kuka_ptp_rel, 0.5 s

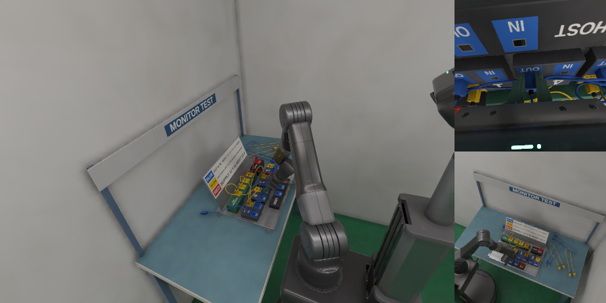R joints 59 51 91 61 35 -109, 388 -392 50, 58 1 -82, -1 100 1, 17. Torso joints 509. Base. Camera 67 501 920, 44 -73 -52, -89 -45 -13

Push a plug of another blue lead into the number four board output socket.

PTP_REL {A1 -0.01, A2 -0.02, A3 0.04, A4 0.04, A5 -0.02, A6 -0.05}
GRIP(31.8)
